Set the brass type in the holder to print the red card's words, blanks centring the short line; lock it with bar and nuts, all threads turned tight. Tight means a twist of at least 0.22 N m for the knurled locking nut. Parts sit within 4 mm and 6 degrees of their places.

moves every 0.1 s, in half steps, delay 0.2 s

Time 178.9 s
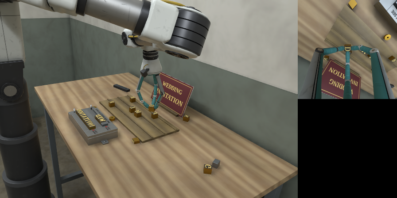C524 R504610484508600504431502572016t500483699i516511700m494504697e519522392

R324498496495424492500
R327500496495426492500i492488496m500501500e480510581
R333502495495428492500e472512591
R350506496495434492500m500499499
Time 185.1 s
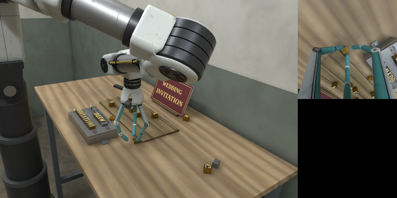C524 R489627448501600501419501559033t500477699i520512700m480512700e515526366

R497508502t500507500i493496500m507496500
Rt500511500i490494500m510494500
Rt500506501i491494500m505497500
Rt500502499i498499499m505496498
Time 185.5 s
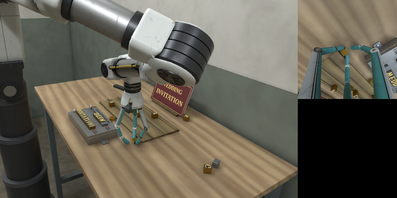C524 R489631448501600501419501559026t500480699i516509700m483510700e515528366

Rt500505497i496498497m509493495
R496496500
R497476499t500510497i494496497m510491496
R499454498501500502500t500511498i496498499m508490498
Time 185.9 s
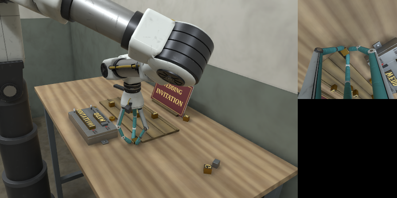C524 R489631448501600501419501559018t500481699i509505698m486510699e515528366

R504446495501506513500t500510498m507489498
R510450489501510528500
R519462481501518547500m508487496
R526468474501522558500
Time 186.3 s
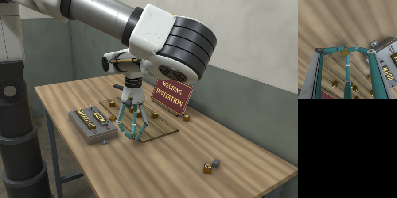C524 R489625448498600501420498560016t500482699i506504697m486511700e515525365

R531476466501526565500
R531484464499526569500
R532492461497526570500
R532498461493524571500i499499500m508487496
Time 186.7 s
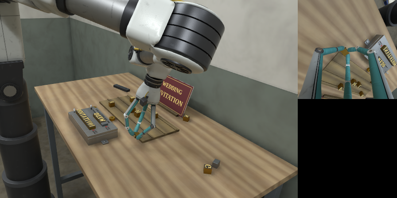C524 R492620443468595503432475569016t500482700i506504697m486510700e515519357

R531502459491524572500e501522523
R529506460490522573500e502538544
R527514461488520571500e501554565
R527520464486518571500
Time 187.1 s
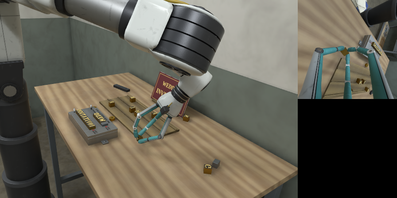C524 R495619437435576506456456578016t500482700i506504697m485510700e515519355

R521530470485514566500
R518534477485512562500
R509538485489508550500
R504538491492506536500
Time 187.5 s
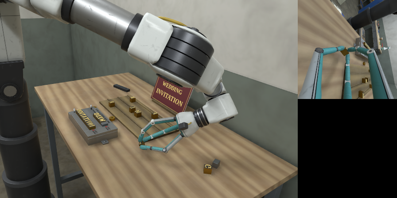C524 R498621431412546509483450585016t500482700i506504697m485510700e515529367

R497530495494502520500
R493520497
R494510499
hold
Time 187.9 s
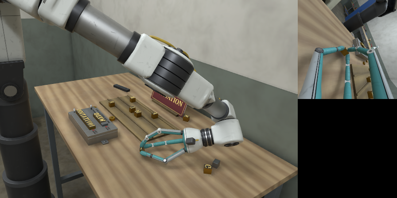C524 R499626430405528511495451587016t500482700i506504697m485510700e510542386

hold
hold
hold
Rt500506499i500499500m505492498
Rt500501500i500499500m501499500
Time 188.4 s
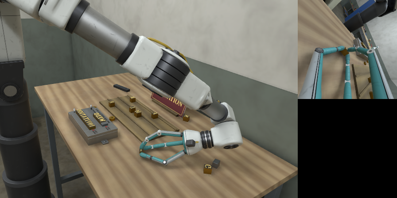C524 R499627430404528510495452588016t500482700i506504697m485510700e508544390

Rt500499500i501500500m499500500
Rt500498500i501501500m499500500
Rt500498500i502502500m499500500
Rt500497499i503502500m498501499
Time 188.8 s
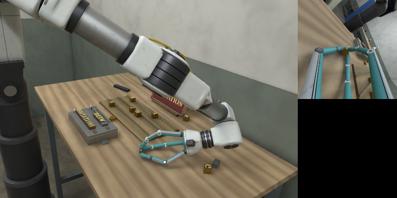C524 R499627430404528510495452588018t500481700i506504697m484511701e508544390

Rt500493500i511506501m494503499
Rt500495500i512507502m495502499
Rt500498500
Rt500501500i505503501m499499500
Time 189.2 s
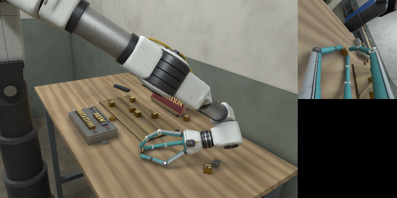C524 R499627430404528510495452588031t500475700i514508698m480513700e508544390

Rm500499500
hold
R496494500i501500500
R494488499
R496474500
R494456499
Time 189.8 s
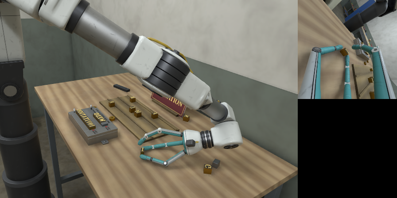C524 R499627430404528510495452588037t500475700i521512699m478513700e508544390

R496444500507500496500t500502499i498499499m503498499
R494446499521494484500t500507498i493496498m508495498
R493454500536486470500t500501500i499500500m502499500
R491462501551476458500t500499501i501501501m499501501
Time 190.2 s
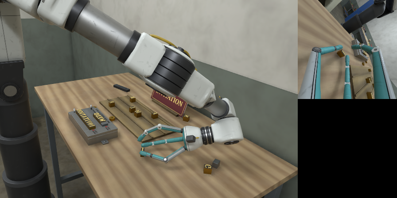C524 R499623430405528510495452587036t500475700i521512699m479512700e511541383

R489466502562468449500e509436395
R489466502568462443500m498501500e504438398
R487468501567456441500e497440402
R485466502564450440500e491448411
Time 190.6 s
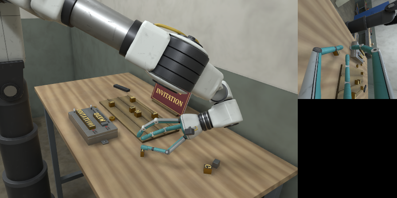C524 R499617429411544509475435572033t500477700i520511699m481511700e513532367

R482470502560444441500e487454420
R479476504555440441500e485464431
R476486503551436442500e484472441
R476496503545432443500e485476450
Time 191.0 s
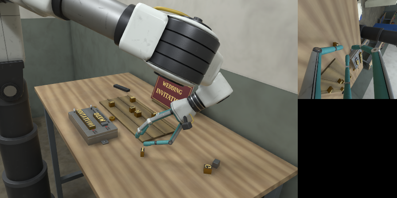C524 R498614429427568508438430536034t500477700i520512699m480512699e513522352

R479504504540428444500
R481510503536424444500
R483512504529422446500
R483514504524418444500
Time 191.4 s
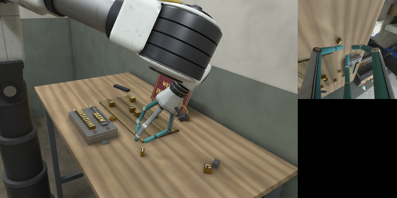C524 R497615429450586505414450491034t500477700i520512699m480512699e510518344

R483514504518418446500
R483514504512420448500
R486514504506428454500
R489518505504444465500
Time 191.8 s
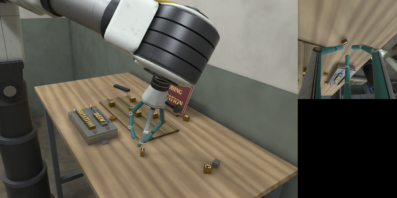C524 R496618429476597502417481447034t500477700i520512699m480512699e509519341

R492520503501462476500
hold
hold
hold
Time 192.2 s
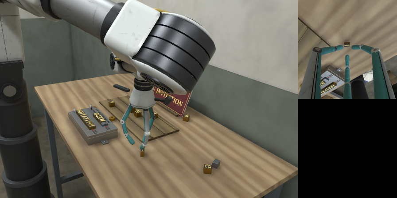C524 R496621430498600500438499422034t500477700i520512699m480512699e508523343

hold
R501502502499494498500
R503506501499490498500
R503512501
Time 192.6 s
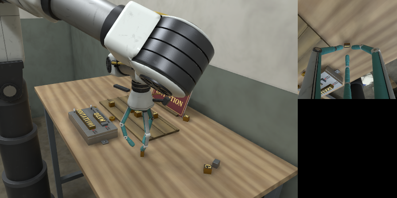C524 R496622430500600500441500419034t500477700i520512699m480512699e508524343

R501516502500494500500
R497522502
R497524502
R497522502
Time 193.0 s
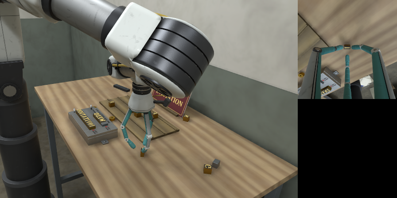C524 R497624430500600500445500417034t500477700i520512699m480512699e508524344

R498514501t500503500i498499500m502499500
Rt500509500i493496500m507496500
R497502499t500512500i490494500m510494500
Rt500506500i495497500m510494500
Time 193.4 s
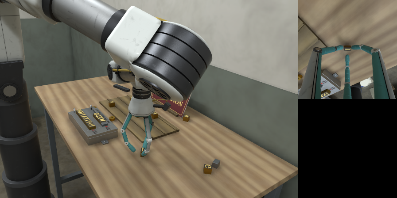C524 R497628430500600500445500417031t500478700i519511699m481511699e508526345

Rt500503498i496496498m501499499
Rt500507496i491492495m503498497
R497496499
R496474500t500510497i490491496m505497498
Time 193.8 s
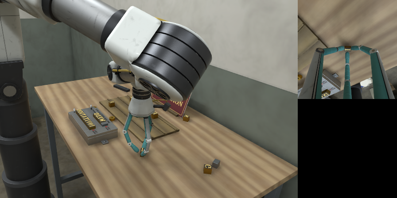C524 R497628430500600500445500417020t500482700i516511700m489506699e508526345

R495448503500502500500t500509498i492489497
R482418516501514497500
R466400536502528496500e516476514
R434410568504542495500
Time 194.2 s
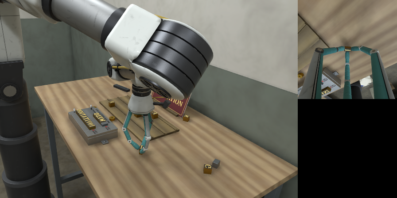C524 R497624430500600500444500417016t500484699i514512699m493504696e508525344

R407434597505552492500i492487497m501500500
R385464618505556492500
R376484629507558493500
R371492632510558494500
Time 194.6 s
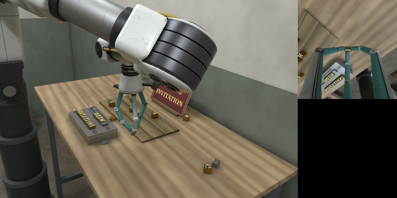C524 R487611441504600502427504431016t500483699i515512700m494504696e511525351

R371496632510560494500
R371498629510558494500
R375500627511558495500
R385504618511552495500e441556653
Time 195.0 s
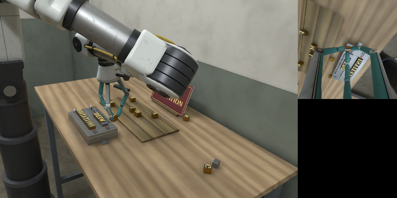C524 R468610461508600504410510458016t500483699i515511700m494504696e511540378

R399508602511546495500e457516641
R423518577508534497500e478488611
R448524552506522498500e485488573
R471520528504512500500e491494534
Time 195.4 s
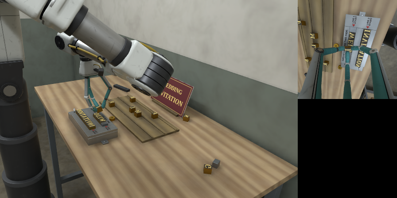C524 R450611480513599507402514485016t500483699i515511700m494504696e502550405

hold
hold
Ri491487495
hold
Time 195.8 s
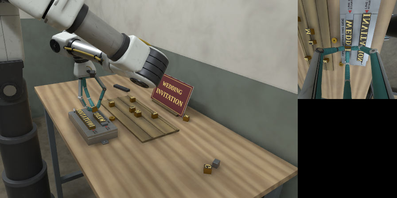C524 R446614485514599508401515493016t500483699i515511700m494504696e499549415

hold
R500498500498500504500
R503500501494500506500
R503504501
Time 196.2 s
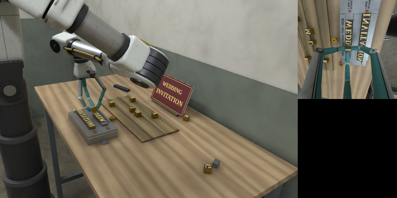C524 R446614485514599508401514493016t500483699i515511700m494504696e499549415

R503510501
R500514500
R497518499
R497514499
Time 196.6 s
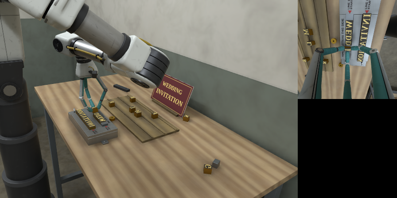C524 R446615485511599506401512493016t500483699i515511700m494504696e500549414

R496512500
R494506499
R492504498
R494504499498500501500
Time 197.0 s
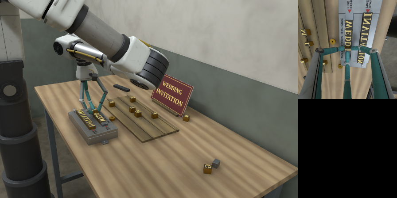C524 R446618485511599506401512493016t500483699i515511700m494504696e499549414

R497506499498500504500
R504508502491500513500
R508510505487500520500
R509508504486500523500
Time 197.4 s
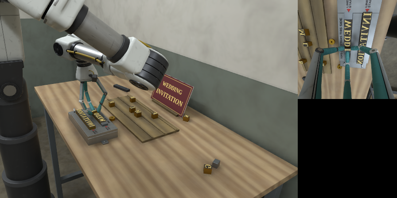C524 R446619485510599505401511493016t500483700i515511700m494504696e499550413

R508506502490500518500
R504502502495500510500
hold
hold
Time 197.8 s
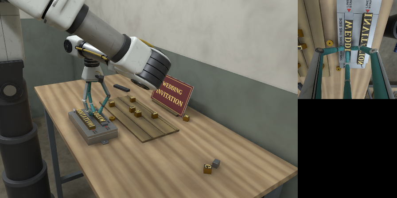C524 R447620485499600498400499492016t500483699i515511700m494504696e500549412

hold
R500502500t500506499i493491497
Rt500502500i498497499
Rt500499500i501500500m499500500
Rt500498500i501500500m499501500
R497500499t500497500i501500500m498501500
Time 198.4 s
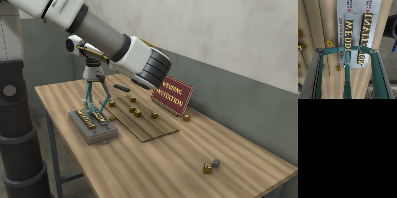C524 R447620485498600498400498492016t500484699i516512700m494504696e501549412

R497498499t500496500i502500500m497502500
R497492499t500494500i504501500m496502500
R500482500t500495500i505501500
R514470500i502500500m496502501
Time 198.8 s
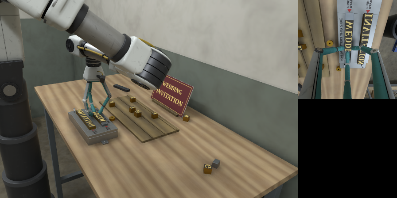C524 R447620485498600498400498492020t500481699i517513700m492505697e501549412

R536462501500504500500t500502501i497496500m493504503
R572464502500522500500t500502500i496496499m498501502
R605472505501546502500t500506498i491494497m505497499
R637482503500568504500t500501499i499499499m499500500
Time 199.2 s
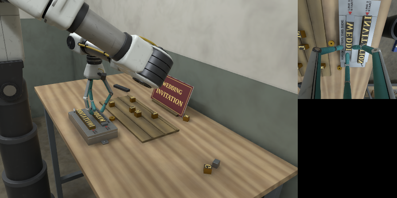C524 R449617485498600498400498493029t500477699i520513700m487508698e502547411

R659490504502582506500t500504499i495497499m502498499
R673496504502590506500t500499502i503501502m494503502
R677498503502594506500
R677498503499594506500i503502501
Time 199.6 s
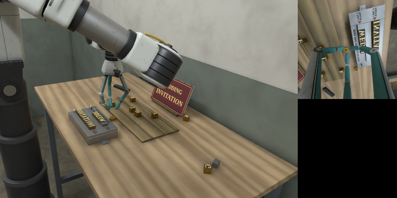C524 R468614485496600499403496523022t500481698i515509698m487507698e507544402

R677498503499594506500m499501500
R679498505499594506500
R677498503498594508500
R679498502498594508500
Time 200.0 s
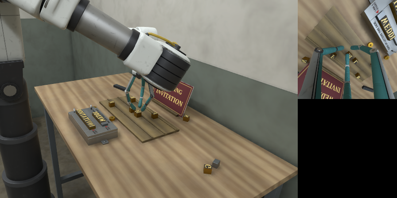C524 R497614486492600502427493568026t500480700i517510700m483509700e510542393

R676496504496594509500
R667496513496586509500
R645500524495576508500
R597516545498550504500
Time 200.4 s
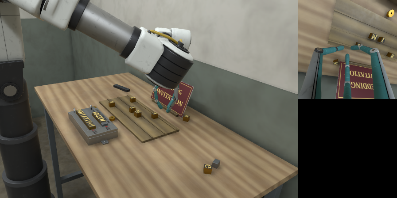C524 R526614487488599506471491595026t500480700i517510699m483510699e511539394

R548536560498528501500
R514548555
R498552537
R496538517
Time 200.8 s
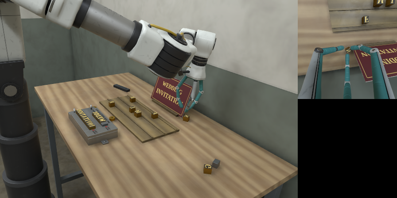C524 R545616492486599508504493600026t500480700i517510699m483510699e510537406

R495522503
hold
hold
R497498499
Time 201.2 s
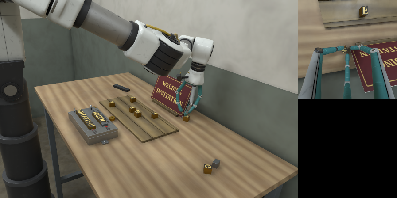C524 R545623497487599508506493600026t500480700i517510699m483510699e507538413

hold
R498502501
R498512501500502500500
R496520500
R496526500
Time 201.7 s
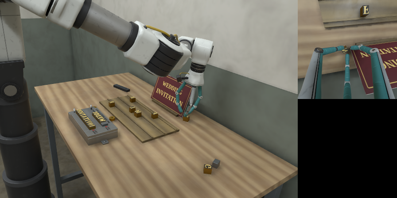C524 R545623497487599508506493600026t500480700i517510699m483510699e507539412

R496522500e497502507
R496516500e499500506
R497508499e500498504
hold
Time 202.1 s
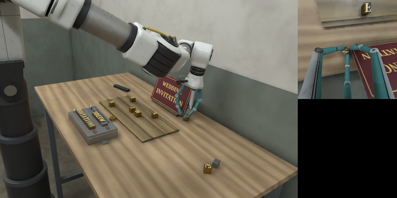C524 R545627497487599508507493600026t500480700i517510699m483510699e506540413

R498500501
hold
Rt500506499i495497500m505497500
Ri491495500m509495500
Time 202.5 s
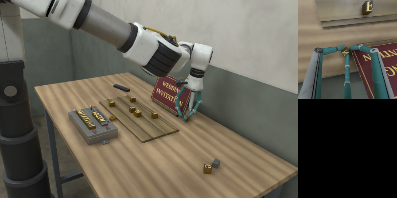C524 R545629497487599508507493599026t500480700i517510699m483510699e506540414

Rt500506500i496497500m504498500
Rt500499500i494497500m499500500
Rt500504499i495499498m504495498
Rt500508497i490496496m511491496
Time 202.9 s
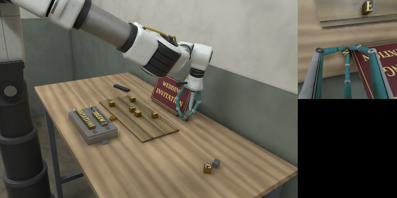C524 R545629497487599508507492600018t500483700i513506700m487509700e506540414

R501494497t500509497m512491496
R505484492t500509497i491498497
R513480483i495500499m509490496
R520484471
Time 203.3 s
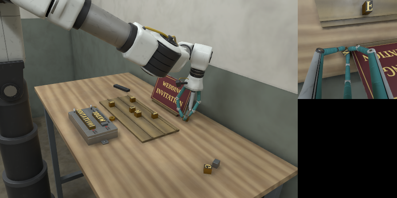C524 R545629497487599508507493600014t500484699i509504698m488509700e506540414

R522496467i496499499
R518506472
R510510482m509489496
hold
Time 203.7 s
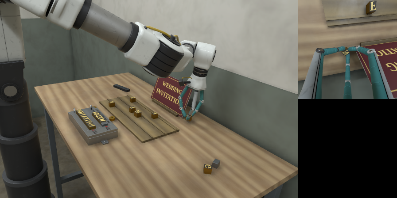C524 R548627493487599508507493600014t500485699i509505699m488509700e508539411

hold
Rm509488495
R496498500
hold
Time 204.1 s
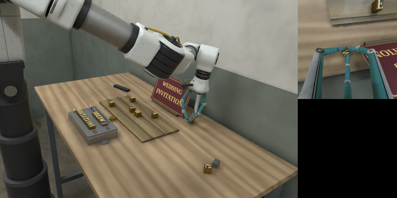C524 R549629491487599508507493600014t500485699i509505698m487509700e508539410

Ri498499499
hold
Rt500504499i499500500m505494498
R498498501t500501500i499500500m500500501
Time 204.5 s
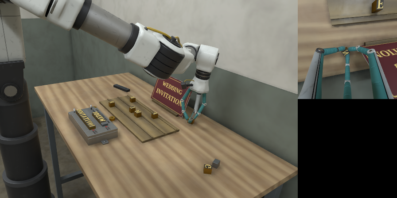C524 R549629491487599508507493599014t500485699i509505698m487508700e508539410

Rt500499500i501501500m499500500
Rt500498500i501501500m499500500
R497496499t500498500i502501500m498500499
Rt500497500i503502500m497501500
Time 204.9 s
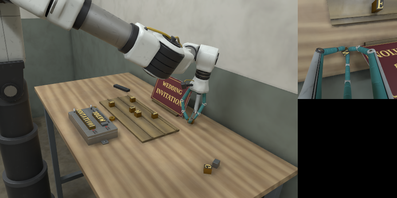C524 R549629491487599508507493600016t500484700i509505699m486509701e508539410

R497490499
R496484500t500499500i504503500m498501500
R496470500i504502501
R497452499i504502501
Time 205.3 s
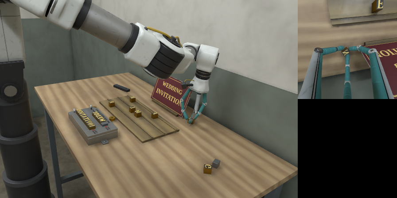C524 R549629491487599508507493600023t500480700i512507699m483510700e508539410

R498436501501490497500t500497500i506503501m497501500
R499428503499470491500m497501499
R502444506496446483500t500497500i503502500
R506478510492424477500
